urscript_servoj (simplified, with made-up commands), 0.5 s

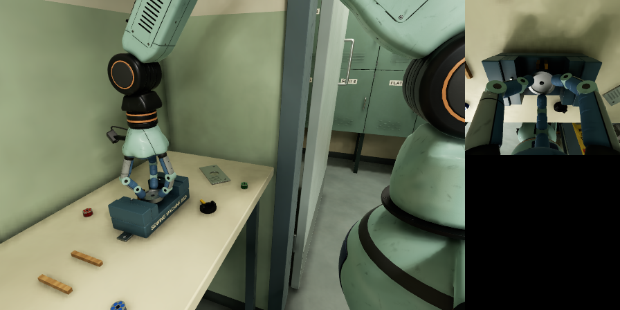R joints -17 33 104 -4 36 123, 456 147 62, 0 0 -100, -21 -98 0, 34, tips 0 -24 146, 22 12 146, -23 12 146. Torso joints 271. Base. Camera -12 432 356, 59 -72 -38, -78 -63 -1
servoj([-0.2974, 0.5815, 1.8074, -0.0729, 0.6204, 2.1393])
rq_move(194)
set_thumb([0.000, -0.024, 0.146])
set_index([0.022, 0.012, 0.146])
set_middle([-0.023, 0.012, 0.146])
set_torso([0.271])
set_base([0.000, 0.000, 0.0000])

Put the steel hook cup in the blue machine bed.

servoj([-0.2967, 0.5958, 1.8067, -0.0742, 0.6070, 2.1401])
rq_move(220)
set_thumb([0.000, -0.020, 0.144])
set_index([0.014, 0.008, 0.143])
set_middle([-0.014, 0.008, 0.142])
